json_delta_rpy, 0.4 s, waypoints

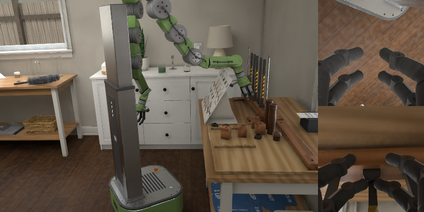R 669 -270 848, 35 -17 -92, 45 89 1, 38, tips 18 -27 147, 18 27 147, -18 11 141, -18 -12 141. L 76 288 607, -36 -2 -93, -88 -33 34, 20, tips 18 18 146, 18 -18 146, -18 -18 146, -18 18 146. Base. Camera -586 -1644 1402, 38 87 -31, 91 -42 -5

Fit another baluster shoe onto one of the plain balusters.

{"right": {"position": {"x": -39.2, "y": -23.9, "z": 23.0}, "rotation": {"roll": 4.0, "pitch": 3.9, "yaw": -10.3}, "thumb": {"thumb_x": 0.0, "thumb_y": -0.5, "thumb_z": 0.0}, "index": {"index_x": 0.0, "index_y": 0.1, "index_z": -0.1}, "middle": {"middle_x": 0.0, "middle_y": 15.2, "middle_z": 5.1}, "ring": {"ring_x": 0.0, "ring_y": -14.1, "ring_z": 5.1}}, "left": {"position": {"x": -0.3, "y": -0.7, "z": 0.4}, "rotation": {"roll": 0.1, "pitch": 0.0, "yaw": -0.1}, "thumb": {"thumb_x": 0.0, "thumb_y": 0.1, "thumb_z": 0.0}, "index": {"index_x": 0.0, "index_y": -0.3, "index_z": 0.1}, "middle": {"middle_x": 0.0, "middle_y": -0.3, "middle_z": 0.1}, "ring": {"ring_x": 0.0, "ring_y": 0.3, "ring_z": 0.1}}, "base": {"forward": 0.1, "left": -0.1, "turn_left": 0.0}}
